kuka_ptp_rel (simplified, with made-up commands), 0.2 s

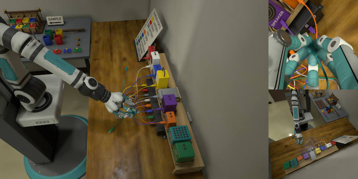R joints 20 -5 136 -95 -3 -86, 563 -170 147, 73 -21 -65, -62 21 -76, 13, tips 0 -23 146, 14 -5 148, 6 9 146, -6 8 146, -13 -5 148. Torso joints 470. Base. Camera 509 -632 906, 9 62 -78, 99 -13 1

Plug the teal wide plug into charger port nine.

PTP_REL {A1 7.27, A2 2.14, A3 -1.38, A4 -5.00, A5 -6.46, A6 -2.71}
GRIP(0.4)
